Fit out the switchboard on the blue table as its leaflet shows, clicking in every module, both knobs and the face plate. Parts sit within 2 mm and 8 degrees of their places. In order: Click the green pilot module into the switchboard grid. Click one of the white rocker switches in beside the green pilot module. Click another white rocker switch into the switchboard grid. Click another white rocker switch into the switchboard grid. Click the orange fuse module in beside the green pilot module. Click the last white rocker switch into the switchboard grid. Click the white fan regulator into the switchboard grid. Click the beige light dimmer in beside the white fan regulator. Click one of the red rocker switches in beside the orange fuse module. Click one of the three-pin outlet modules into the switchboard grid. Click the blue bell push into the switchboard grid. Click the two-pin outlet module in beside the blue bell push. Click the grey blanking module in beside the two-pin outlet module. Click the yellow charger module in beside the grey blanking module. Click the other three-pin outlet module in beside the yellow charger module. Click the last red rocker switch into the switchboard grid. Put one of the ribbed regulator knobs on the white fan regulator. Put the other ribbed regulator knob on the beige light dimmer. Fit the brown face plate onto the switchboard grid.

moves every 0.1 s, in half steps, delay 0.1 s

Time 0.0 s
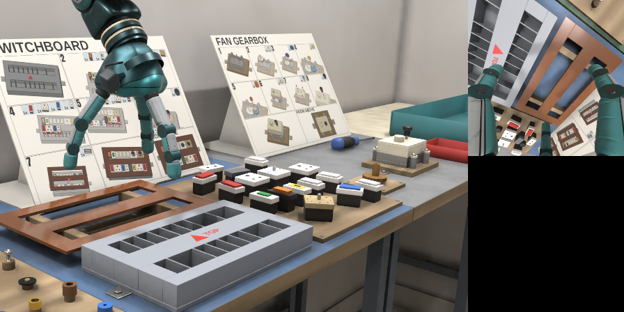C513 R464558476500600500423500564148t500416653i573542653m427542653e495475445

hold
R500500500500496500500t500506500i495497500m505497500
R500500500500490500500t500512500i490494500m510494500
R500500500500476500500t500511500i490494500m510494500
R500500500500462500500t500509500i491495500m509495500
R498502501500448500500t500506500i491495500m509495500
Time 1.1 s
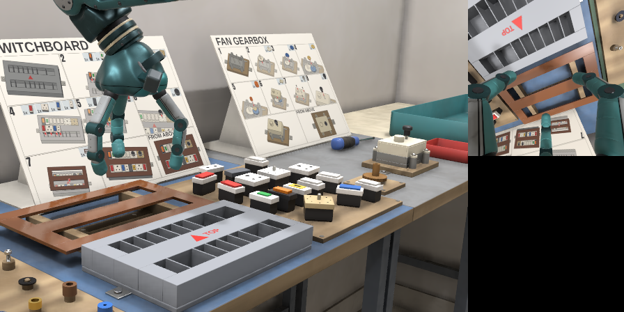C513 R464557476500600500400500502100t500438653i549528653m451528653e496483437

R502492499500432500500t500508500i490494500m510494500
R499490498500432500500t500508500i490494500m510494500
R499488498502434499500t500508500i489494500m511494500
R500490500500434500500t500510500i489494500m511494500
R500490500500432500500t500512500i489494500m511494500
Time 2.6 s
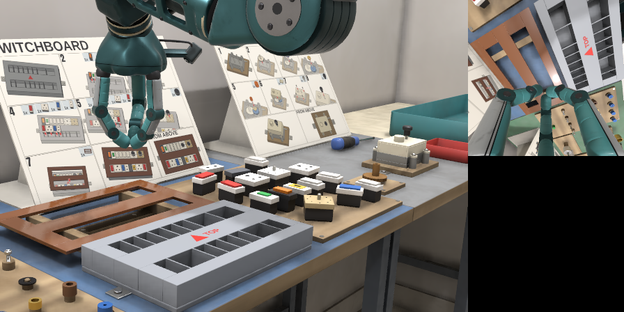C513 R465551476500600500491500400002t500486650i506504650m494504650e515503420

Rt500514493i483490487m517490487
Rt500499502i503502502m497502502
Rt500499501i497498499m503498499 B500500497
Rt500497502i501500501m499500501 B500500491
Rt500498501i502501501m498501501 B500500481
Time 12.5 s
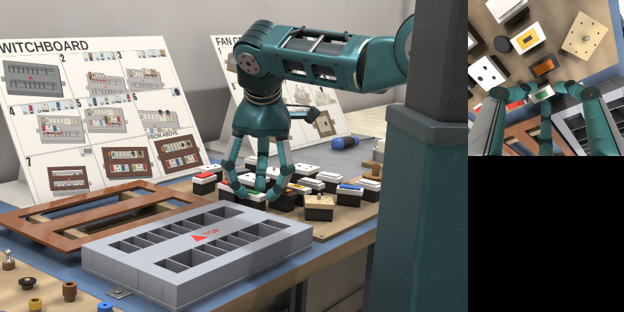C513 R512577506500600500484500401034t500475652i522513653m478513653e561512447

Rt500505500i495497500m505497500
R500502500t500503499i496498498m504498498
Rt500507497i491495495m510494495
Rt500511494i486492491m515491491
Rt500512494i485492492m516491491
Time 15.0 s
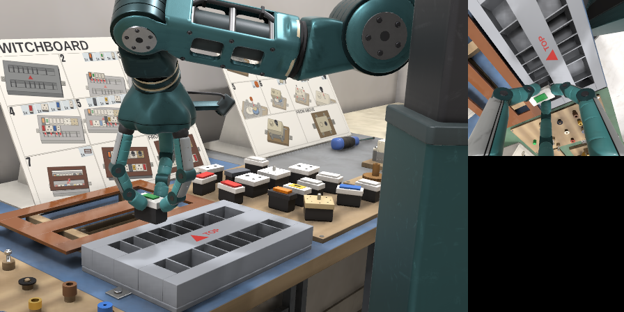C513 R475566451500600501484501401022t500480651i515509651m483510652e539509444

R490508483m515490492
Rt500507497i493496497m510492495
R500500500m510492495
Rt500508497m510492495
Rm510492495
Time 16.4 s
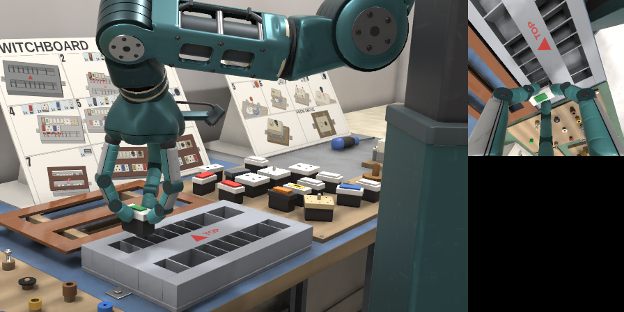C513 R473568448499600501483501402023t500480652i516509651m483510652e535508442

R500518500m510491494
R500518500m510491494
R500516500m510491494
R500516500m509491494
R500518500i493496497m509491494
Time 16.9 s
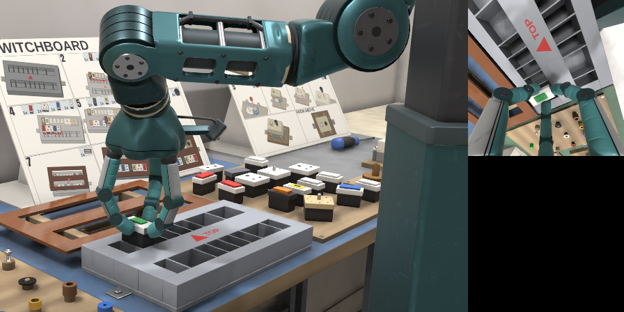C513 R473573448498600502482502402022t500480652i516509651m483510652e535508442

R500512500m509491494
R500508500t500510496i491494496m511490494
Rt500511495i489493495m512489493
Rt500512494i488492494m514488492
Rt500509496i491494496m510491495
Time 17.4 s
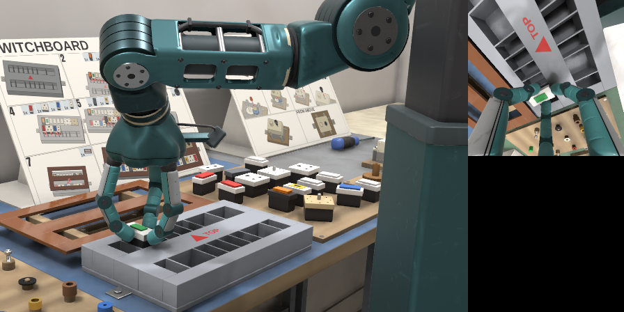C513 R473574448498600502482502402022t500480652i516509652m483510651e535508442

Rt500503499i497498499m504497499
Rt500499500i501500500m499500500
Rt500498500i501501500
Rt500498500i502501500m499501500
Rt500498500i502501500m498501500
Rt500498500i502501500
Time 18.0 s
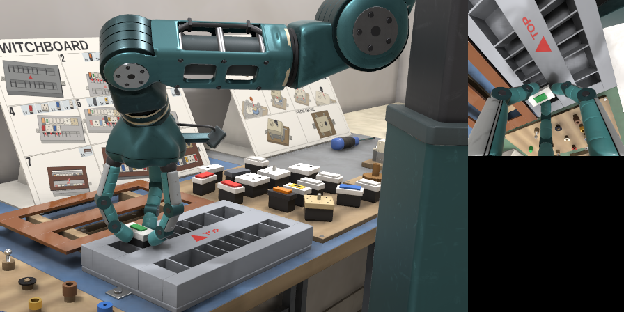C513 R473574448498600502482502402027t500477652i518510652m481511652e535508442

hold
R500496500i503502500
R500482500t500499500m499501500
R500470500t500501501i498499501m501499501
R499472503496500497500t500504501m503498501
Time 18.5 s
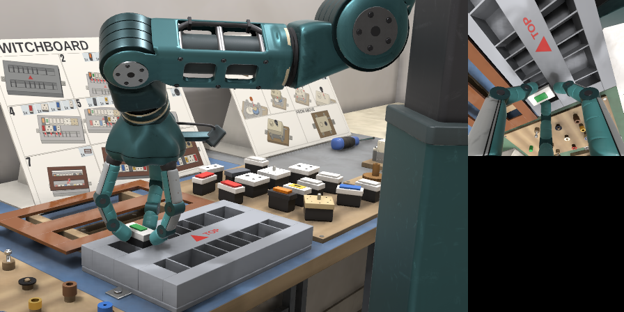C513 R473572448498600502482502402032t500475652i521512652m479512652e535508442

R495482504496500495500i496498500
R494490505t500505500i495497500m505497500
R494494505t500506500i495497500m505497500
R495498504t500506500i495497500m505497500
R495500504t500506500i495497500m505497500
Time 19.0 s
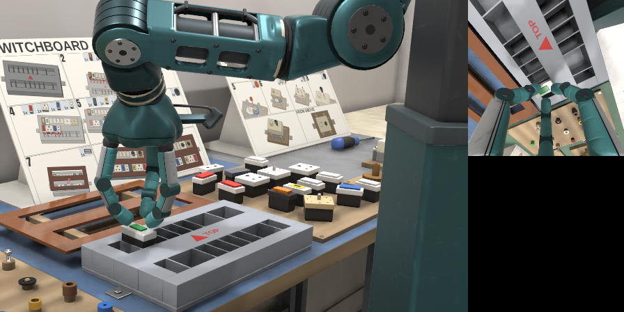C513 R472568449500600500482500402019t500482653i515509653m484509653e534508442

R495502504t500506500i495497500m505497500
R495502503t500506500i495497500m505497500
R498504501t500506499i495497499m506497499
R500506500t500506499i494497499m506497499
R501510502t500503499i496497498m504498498
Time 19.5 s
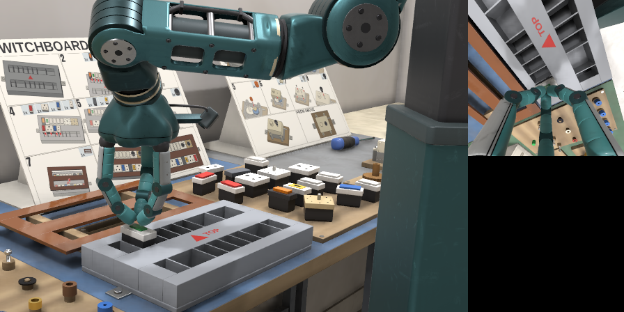C513 R471569450500600500482500402001t500492653i508504653m492505653e533507442

R500514500t500505497i493496496m507496496
R500514500t500505498i494497497m506497497
R500514500
R501522502t500513493i484491489m516491489
R501530502499500498500t500522486i473484479m527484479
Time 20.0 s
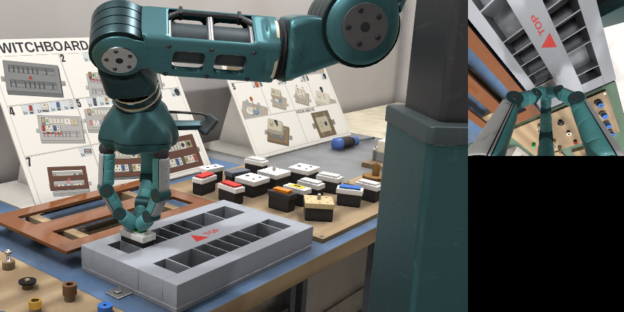C513 R471571450499600500482500402000t500493653i507504653m493504653e532507442

R501528502t500526482i468482472m532482472
hold
R500518500
hold
R500516500i470483474m530483474
R500504500t500515489i480488483m520488483
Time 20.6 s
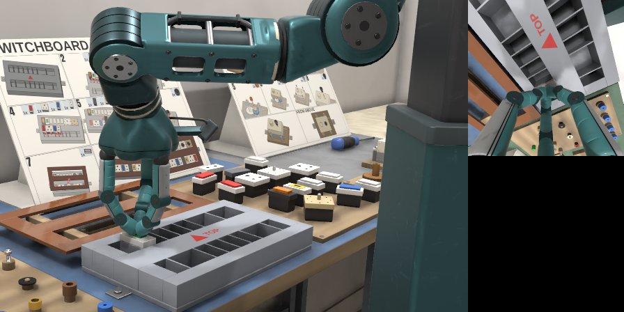C513 R471573450500600500482500402000t500494652i505503652m494503652e532507442

R501490502t500495498i500500496m500500496
R502468508t500481501i516509501m484509501
R507452519t500481502i517510502m483510502
R520464541
R530486568
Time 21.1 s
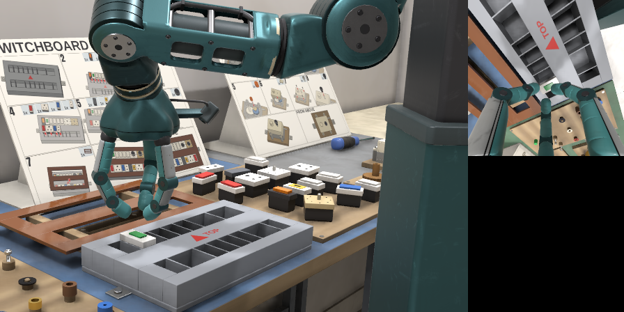C513 R472566454500600500482500402032t500475653i521512652m479512653e535508444

R537500595500502500500t500498500
R542502615500504500500
R548500623500506500500
R552500626502506499500
R552500626503506501500
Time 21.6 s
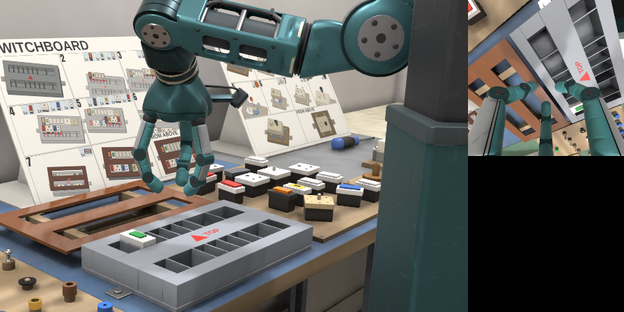C513 R482566479500600499479499402037t500473653i523513653m477513653e543510450

R552500626503504501500
R549500625
R550500627502502499500
R548500628
R548500628502498499500
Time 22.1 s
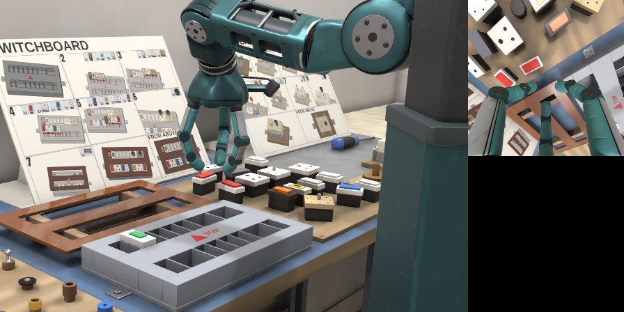C513 R496566511500600499476499403037t500473653i523513653m477513653e546510457

R549500625502496499500
R550498627503494501500
R548498628503490501500
R547502626503488501500
R544516614502488499500
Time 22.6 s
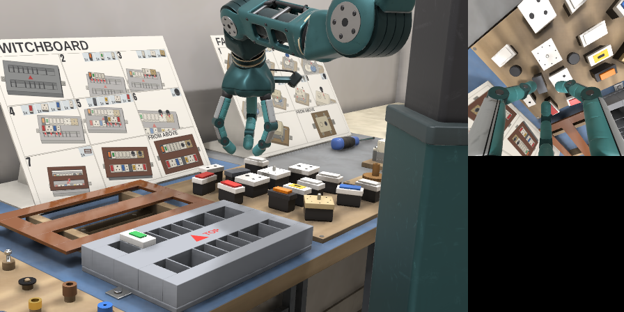C513 R509566544500600499482499402037t500473653i523513653m477513653e544507471

R539530599502488499500
R525528570503490501500
R515518544503494501500
R505508520
hold
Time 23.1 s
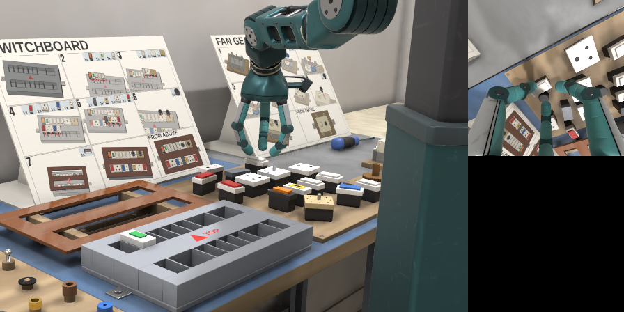C513 R517571563500600499489499401037t500473653i523513653m477513653e542500488

hold
hold
hold
hold
R496510502500498500500
R496520500500496500500
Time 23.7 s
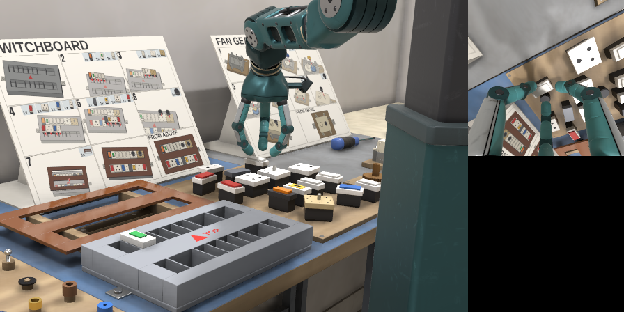C513 R516571563500600500489500401037t500473653i523513653m477513653e542500488

R496524502
R498524501t500503500i497498500m503498500
R500520500t500506500i495497500m505497500
R500514500i495497500m505497500
Rt500506500i495497500m505497500
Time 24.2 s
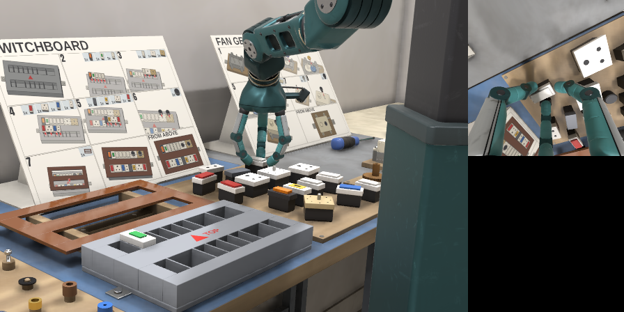C513 R516577563500600500491500400032t500476653i521512653m479512653e541498489

Rt500504499i495497498m505497498
Rt500507497i490494495m510494495
Rt500511494i485492491m515491491
Rt500511494i486492492
Rt500511495
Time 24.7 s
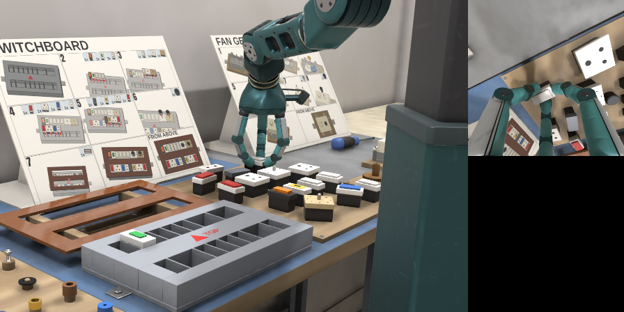C513 R516578564500600500491500400023t500480652i517510652m483510652e541498490

Rm515491492
R502490499t500512495e502490499
R500474500i486492493e502476499
R500462500e502462499
R500462500e500460500
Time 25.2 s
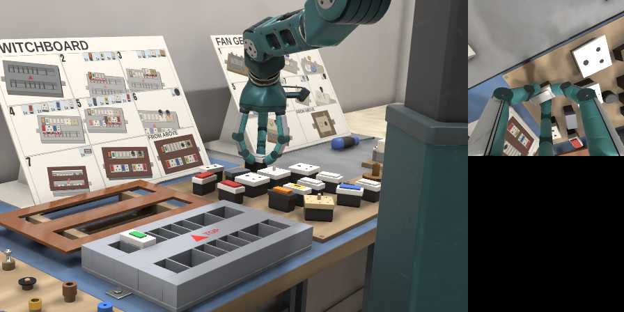C513 R516574564500600500491500400022t500480652i516509651m483510652e541494490

R500472500e500470500
R500488500e500486500
hold
hold
R500500500
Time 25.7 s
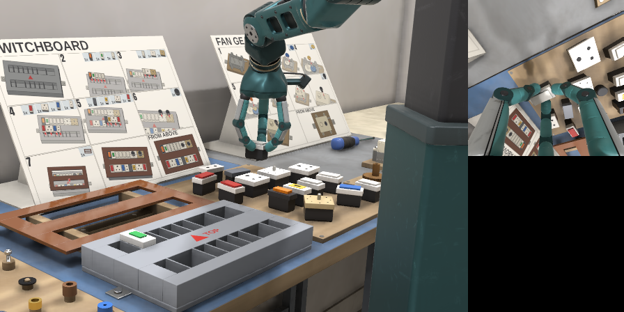C513 R516570564500600500491500400022t500480652i516509652m483510652e541490490

hold
R499494498
R499482494
R493470481500502500500
R486466458500506500500
R476470432500510500500m515490492
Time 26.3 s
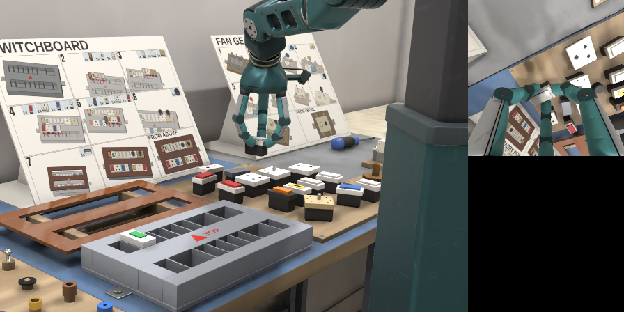C513 R515566562500600500490500400022t500480652i516509652m483510652e542492487

R468484405500512500500
R461496386500514500500
R458502376498514501500i487492493m515490491
R455500375497510499500t500512494m515490491
R455500375497508499500m515490491
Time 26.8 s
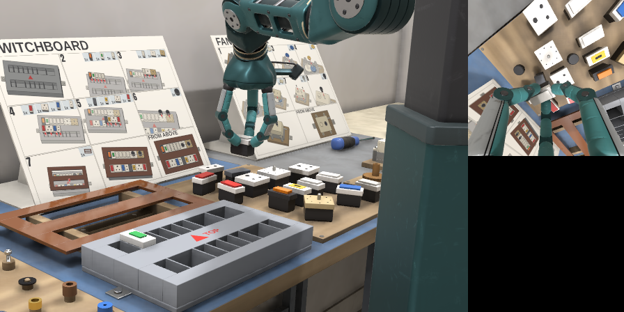C513 R507562538500600501480501402022t500480652i516509651m483510652e544500469

R455502375498506501500m515490492
R456502372498504501500m515490492
R455502373m515490492
R455502373i487492493m515490492
R455502375497498499500i487492493m515490491
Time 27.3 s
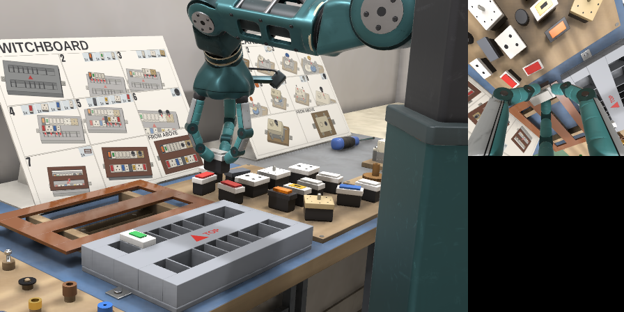C513 R494562502500600501475501403022t500480652i516509651m483510652e548503453

R455500373497494499500i487492493m515489491
R455500373498494501500i487492493m515489491
R455502373498494501500m515489492
R457506379497492499500m515489492
R461516390m515489492
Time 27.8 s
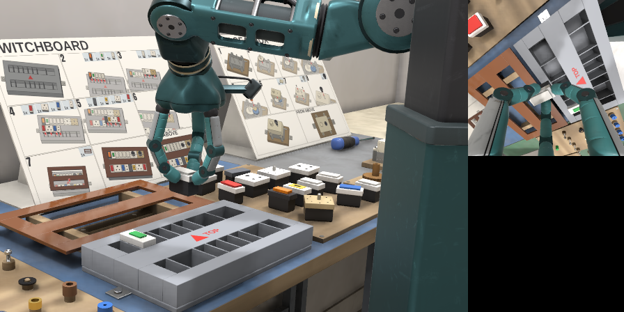C513 R484562473500600501479501402022t500480652i516509651m483510652e546503448

R467524409497496499500i487492493m515489491
R476522436i487492493m515489491
R486514462498498501500m515489491
R495506485m515489491
Rm515489491
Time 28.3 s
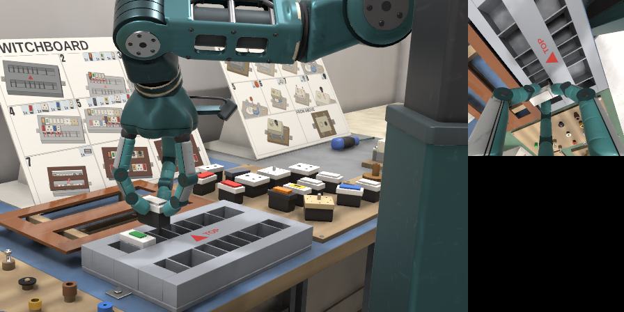C513 R477567453500600501483501402022t500480652i516509651m483510652e538501444

Rm515489491
Rm514489491
Rm514489491
Rm514489492
Rm514489492
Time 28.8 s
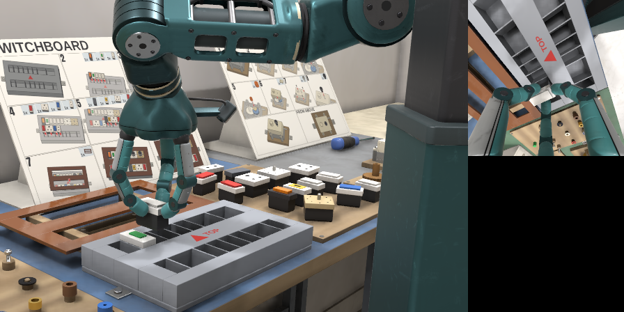C513 R476567452500600500483500402022t500480652i516509651m483510652e538501444

Rm514489492
Rm514489492
Rm514489492
R500502500m514489492
R500506500503500501500m514489492
R500512500m514488492
R499518498m514488492
R499520498m514488492
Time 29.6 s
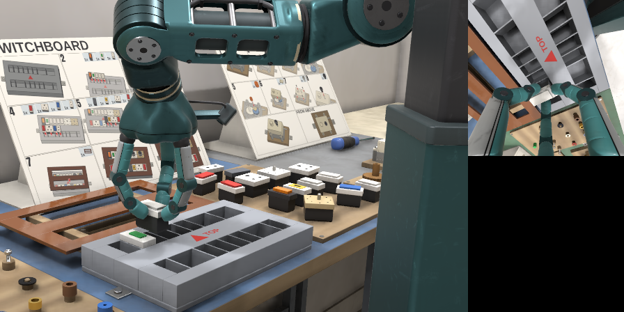C513 R477568453500600501483501402022t500480652i516509651m483510652e538501444

R500520500m514488492
R501516502m514488492
Rm514488492
R500502500m514488492
Ri488492494m514488492
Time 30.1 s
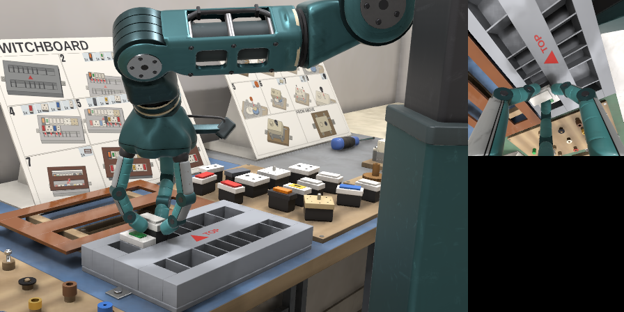C513 R476572452499600501483501402022t500480652i516509651m483510652e538501443

Ri488492494m514488492
Rt500507497i492495497m509493496
Rt500501499i499499499m502499499
Rt500499500i501500500m499500500
Rt500499500i501501500m499501500
Rt500498500i502501500m499501500
Rt500498500m498501500
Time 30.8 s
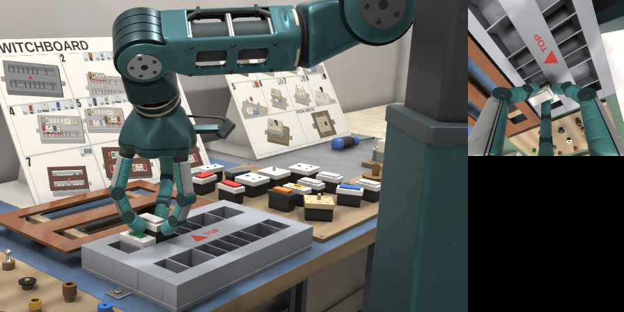C513 R476572452499600501483501402026t500478652i518510652m481511652e537501443

Rt500498500i502501500
Rt500499500i502501500m498501500
Rt500499500i502501500
Rt500499500i502501500
R500494500
R500482500
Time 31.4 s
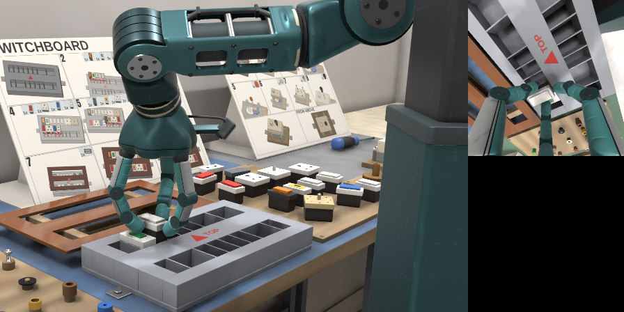C513 R476572452500600501483501402032t500475652i521512652m479512652e538501443

R501472502t500503501i497498501m504498500
R499476503497500499500t500504500
R495484504t500504500i496498500m504498500
R493492503t500505500i495497500m504497500
R493496503i495497500m504498500
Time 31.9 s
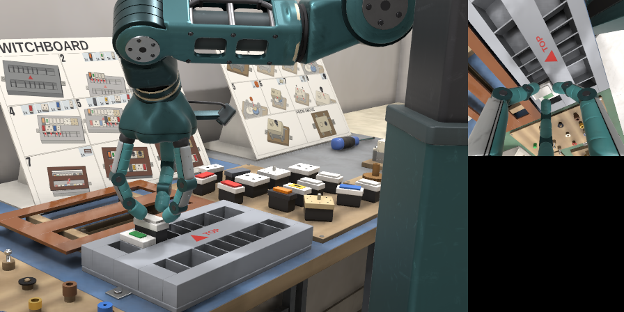C513 R476567453500600500483500402025t500479652i518510653m482510652e538501444

R495498504t500505500i495497500m504497500
R497500504t500505500i495497500m505497500
R497502504t500505500i495497500m505497500
R497504504t500505500i495497500m505497500
R498506501t500505500i495497500m505497500
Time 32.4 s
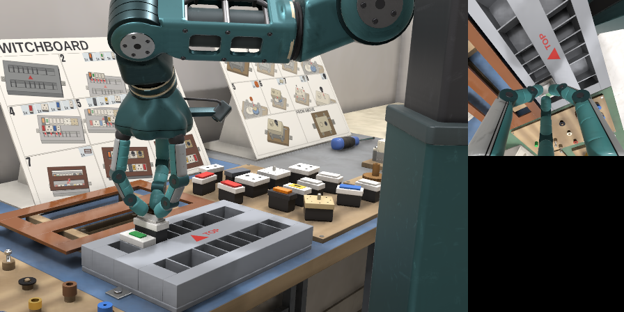C513 R475567454500600500483500402009t500487652i511506653m489506653e537501444

R500508500t500505500i495497500m505497500
R500512500t500505500i495497499m505497499
R500516500t500502499i497498498m503498498
R498520501t500504497i493496496m507496496
R498522501t500505498
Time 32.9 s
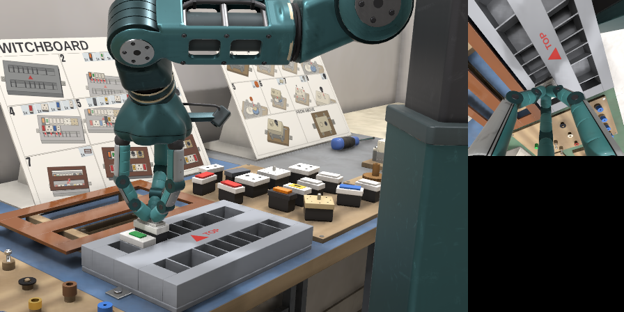C513 R475570454500600500483500402000t500491653i507504653m493504653e536500444

R499526503
R499530503t500506498i491495496m508495496
Rt500516491i479488486m520488486
Rt500524484i469482475m530483475
Rt500526482i467481471m532481471
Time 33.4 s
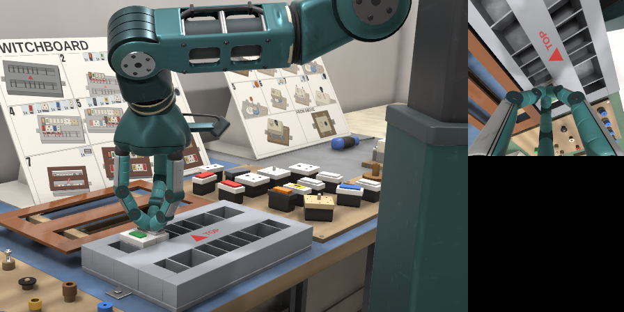C513 R475572454500600500483500402000t500493652i506504653m494504652e535500444

R499518503m532482472
R499512503t500523484i470483474m529483474
R499500503t500509492i484491487m515491487
R502484504t500489499i506504498m494504498
R506462508500498500500t500480501i517510501m483510501
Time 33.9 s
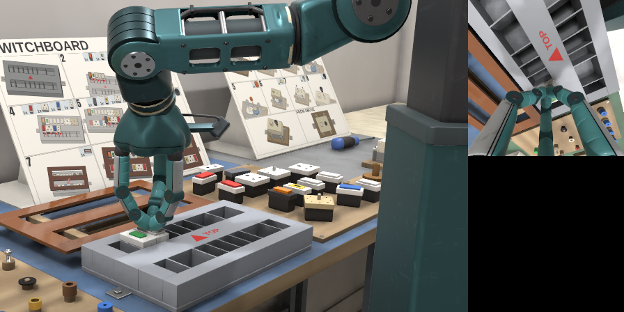C513 R475572454500600500483500402000t500493651i505503652m494503652e535500444

R519456516500496500500i517510502m483510502
R542472531500494500500
R564492549500492500500
R583500567500492500500i502501500
R593502578500492500500
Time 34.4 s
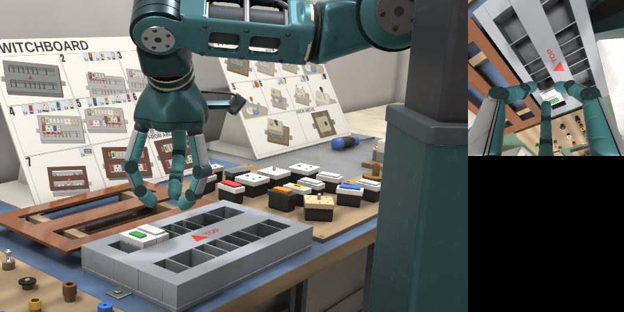C513 R482565460500600500487500401036t500474652i523513653m477513653e545503446

R599502581
R599500581502500499500
R601500580502504499500
R601500580502506499500
R599500581502510499500
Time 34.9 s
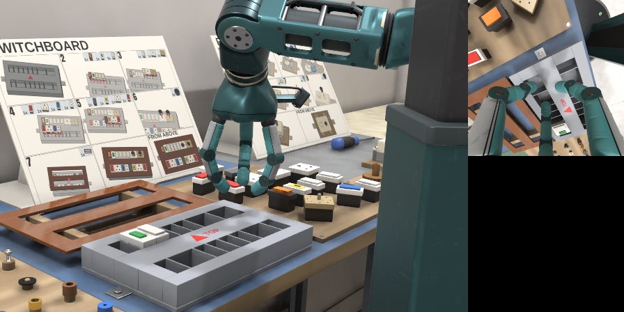C513 R507566481500600499489499401037t500473652i523513653m477514653e568504445

R598500584502512499500
R598502584502512499500
R600502583502512499500
R600500583502512499500
R600500583
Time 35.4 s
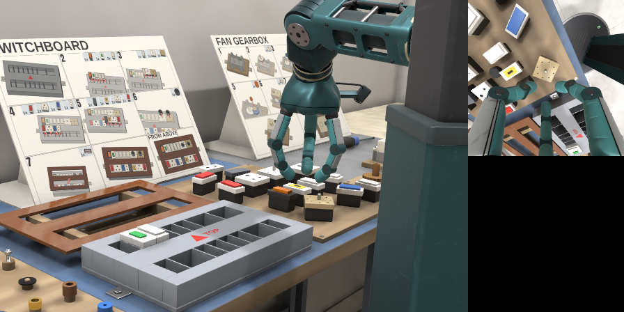C513 R533566502500600499480499402037t500473652i523513653m477514653e572503435

R600500583504504498500
R594506581
R586522574502498499500
R572532563502496499500
R550528545501496497500
